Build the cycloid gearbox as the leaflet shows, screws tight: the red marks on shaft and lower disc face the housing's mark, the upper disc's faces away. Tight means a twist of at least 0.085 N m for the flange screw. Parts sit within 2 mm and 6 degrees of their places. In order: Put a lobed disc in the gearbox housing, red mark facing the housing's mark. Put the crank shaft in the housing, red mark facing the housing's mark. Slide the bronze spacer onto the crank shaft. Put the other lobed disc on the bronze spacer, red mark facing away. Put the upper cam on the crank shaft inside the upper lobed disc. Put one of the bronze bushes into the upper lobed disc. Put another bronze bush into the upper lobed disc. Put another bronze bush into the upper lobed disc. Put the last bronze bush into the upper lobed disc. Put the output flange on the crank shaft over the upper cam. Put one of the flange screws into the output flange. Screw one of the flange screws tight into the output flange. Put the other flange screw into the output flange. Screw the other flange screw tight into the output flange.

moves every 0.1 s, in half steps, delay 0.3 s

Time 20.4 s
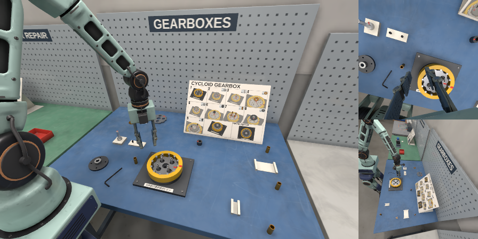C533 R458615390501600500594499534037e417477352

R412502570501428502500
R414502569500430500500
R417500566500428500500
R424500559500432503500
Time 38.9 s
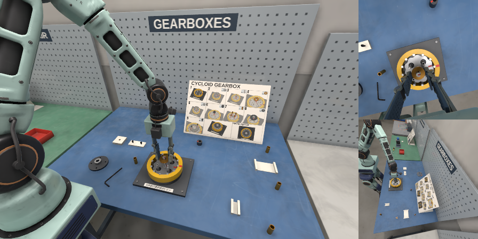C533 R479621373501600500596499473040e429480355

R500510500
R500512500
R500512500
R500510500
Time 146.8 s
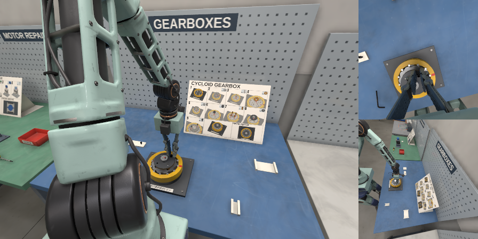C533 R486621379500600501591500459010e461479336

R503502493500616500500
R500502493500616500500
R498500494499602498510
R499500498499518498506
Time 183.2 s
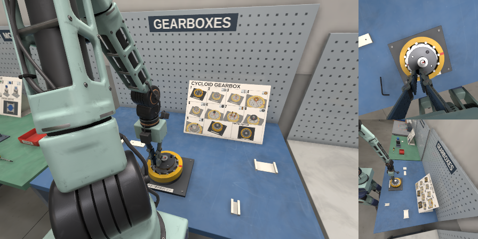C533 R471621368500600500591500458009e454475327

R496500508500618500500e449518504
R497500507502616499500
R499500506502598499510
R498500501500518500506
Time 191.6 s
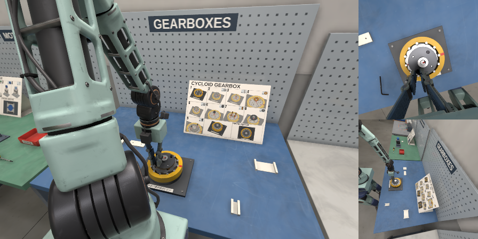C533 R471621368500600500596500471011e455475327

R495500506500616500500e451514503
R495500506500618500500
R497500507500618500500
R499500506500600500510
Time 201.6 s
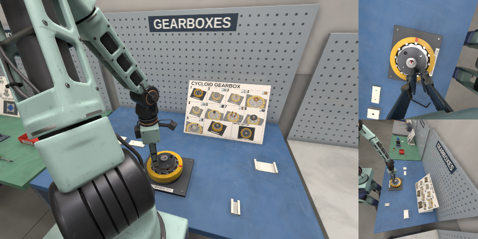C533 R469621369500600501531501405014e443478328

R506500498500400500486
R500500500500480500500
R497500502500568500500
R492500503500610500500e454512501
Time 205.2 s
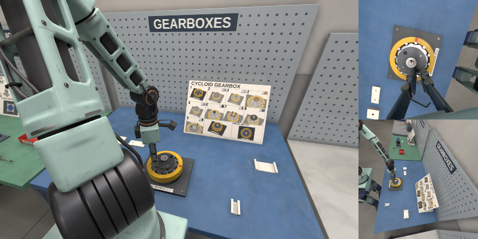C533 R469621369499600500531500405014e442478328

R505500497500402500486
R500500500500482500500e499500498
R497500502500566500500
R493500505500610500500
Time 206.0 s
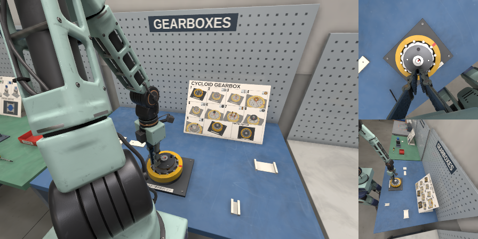C533 R470621368500600500565500424009e449476327

R500498507502600499510
R500498500502518499505
R500500493500432500500
R501502492500392500500
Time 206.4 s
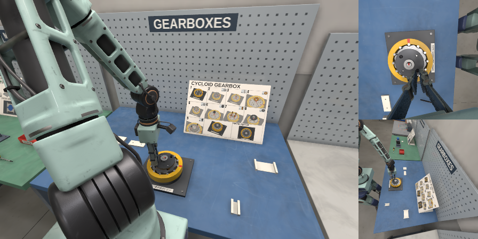C533 R469621370499600500484500401009e439480328

R503500493500384500500
R503500493500382500500
R505500494500384500500e535490497
R507500495500386500500
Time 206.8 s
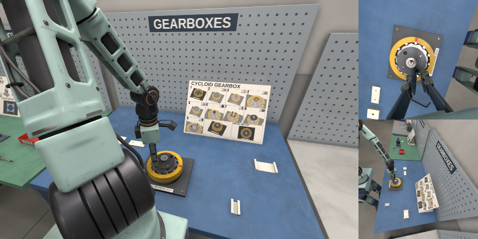C533 R469621369499600500531501405014e443478328

R506498498500400500486
R501500502500480500500
R495500503500568500500
R492500503500610500500
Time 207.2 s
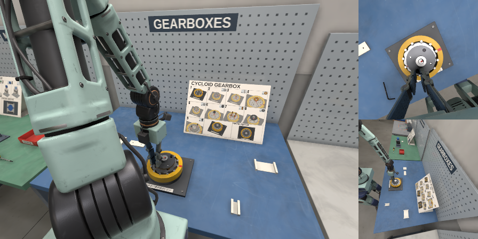C533 R470621368500600500588500452014e451476327

R493500505500616500500
R496500505500616500500e451516503
R497500507500616500500
R499500506500614500500
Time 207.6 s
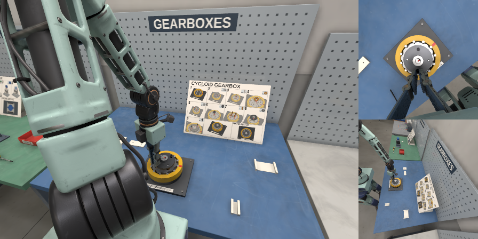C533 R470621368500600500565500424008e449476327

R499500506500598500510
R500500500500520497506
R499500496502432499500
R503500493500392500500
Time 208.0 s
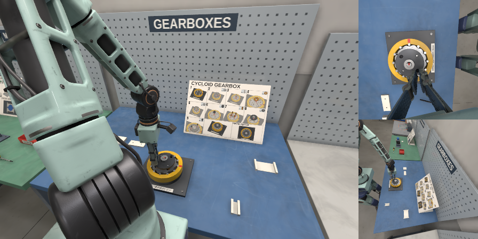C533 R469621370499600500494500400008e439480328

R504500492500384500500e539484497
R503500493500382500500
R504500495500384500500
R507500495500384500500
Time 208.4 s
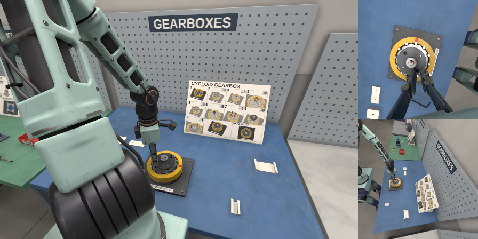C533 R470621369500600500531500405014e443478328

R506498498500394500500
R503498498500432500500
R500500500500476500500
hold
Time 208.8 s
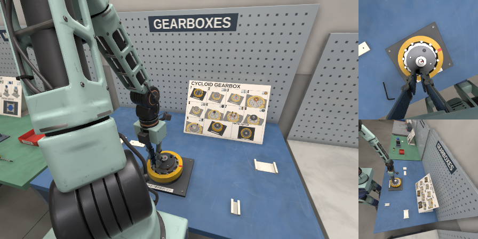C533 R471621368500600501593500462014e452476327

hold
R498500501500550500486
R497500502500598500500
R493500505500616500500e455512502
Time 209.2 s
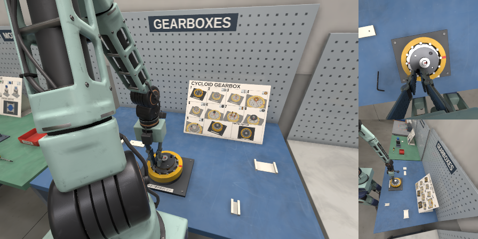C533 R471621368500600501598500482014e455475327

R495500506500616500500e452514502
R497500507500616500500e453516504
R497500507500616500500
R502500499500484500500
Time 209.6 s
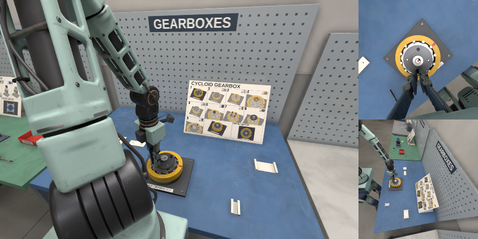C533 R470621368500600500564500423008e449476327

hold
hold
R500500500
hold
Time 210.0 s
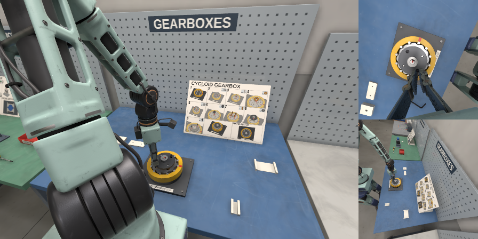C533 R469621369500600500541500409008e443478328

R500500500500498500510
R504500502500478500506
R508500501500454500500
R510500503500442500500
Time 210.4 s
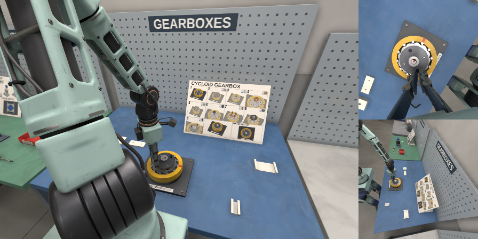C533 R469621369499600500543500410008e445478328

R508500504500442500500
R503500505500462500500
hold
hold
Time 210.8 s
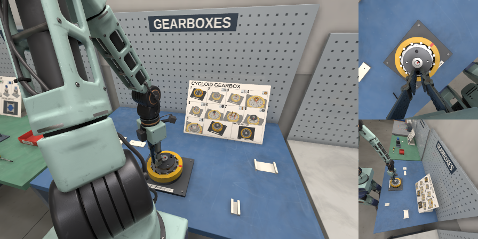C533 R471621369500600500566500425014e449477328

hold
R500500500500500500486
hold
hold
hold
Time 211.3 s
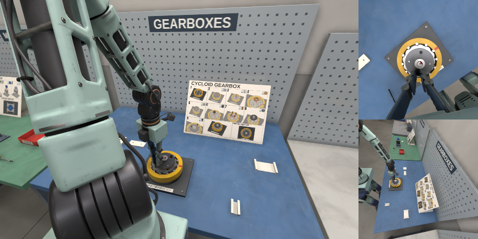C533 R471621370500600500578500437014e450477329

hold
hold
R500500500500506500500
R500500500500520500500
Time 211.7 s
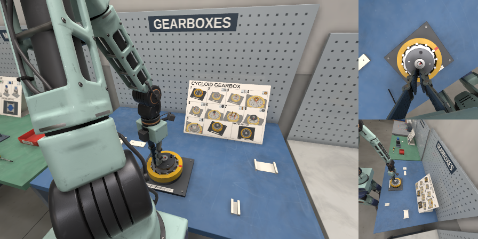C533 R471621370500600500578500437009e450477329

R500500500502532499500
R500500500502536499500
R500500500500530500500e483506500
R500500500498522501500
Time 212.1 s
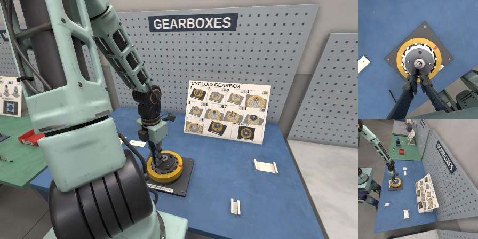C533 R471621370500600500574500432009e450477329

R500500500500514500500
R500500500500512500500
R500500500500510500500
R500500500500510500500
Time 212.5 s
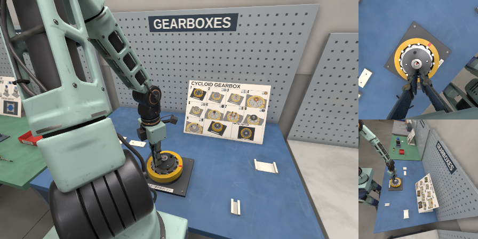C533 R471621370500600500557500418008e447478329

R500500500500516500500
R500500500500526500500
R500500500500532500500
R500500500500534500500
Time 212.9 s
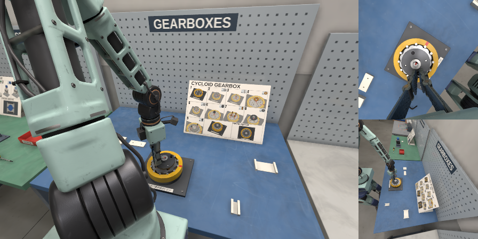C533 R471621370500600500550500413008e446478329

R500500500500494500500
hold
R500500500500490500500
hold
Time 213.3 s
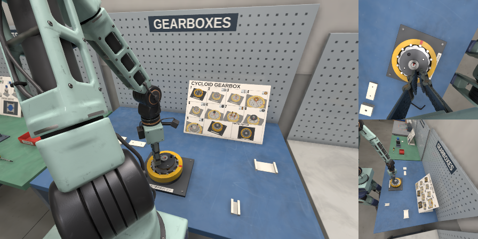C533 R471621370500600500530500405008e444478329

hold
R500500500500506500500
R500500500500512500500
hold
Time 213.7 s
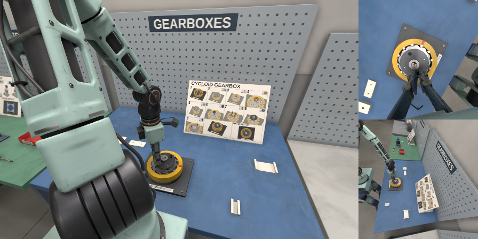C533 R471621370500600500538500408008e445478329

R500500500500504500500
hold
hold
R500500500500502500510
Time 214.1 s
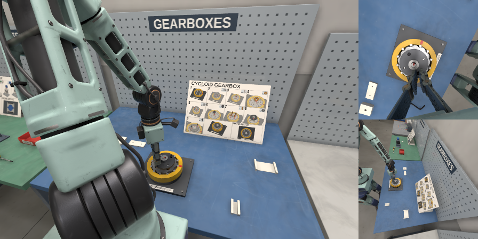C533 R471621370500600500534500406008e445478329

R500500500500500500509
R500500500500500500500
hold
R500492500
R500480500
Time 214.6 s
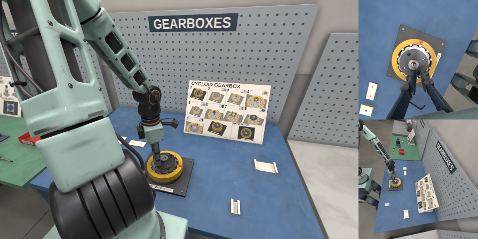C533 R471621370500600500533500406017e445478329

R500468500500500500540
R500458500500500500540
R499446506500500500540
R500432510500500500540
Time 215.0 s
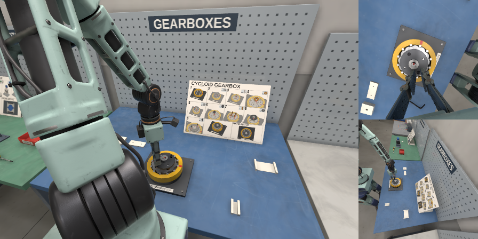C533 R471620370500600500533500406017e445477327

R499430513500500500540
R499438513500500500540
R499452513499500498540
R500464510497500500540
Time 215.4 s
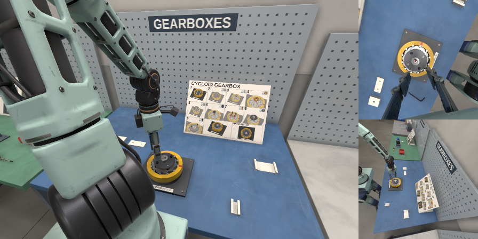C533 R471610370499600501533501406051e447472316

R500476507498500501538e502496489
R501484504
R500490503
hold
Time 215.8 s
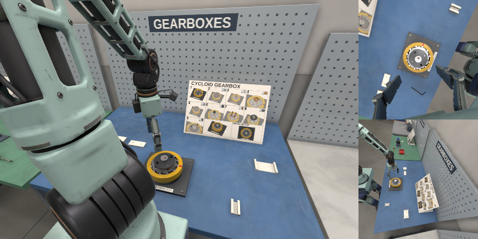C533 R471597372500600501533501406108e451469309

hold
hold
hold
hold
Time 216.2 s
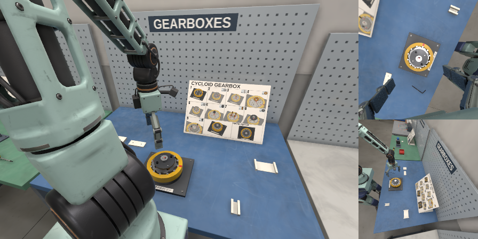C533 R472594373499600500533500406138e452469308

hold
hold
hold
hold
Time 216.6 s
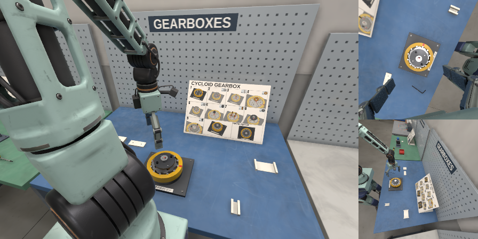C533 R472594373499600500533500406138e452469308

hold
hold
hold
hold
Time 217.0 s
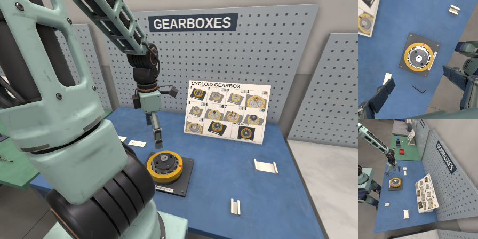C533 R472594373499600500533500406138e452469308

done
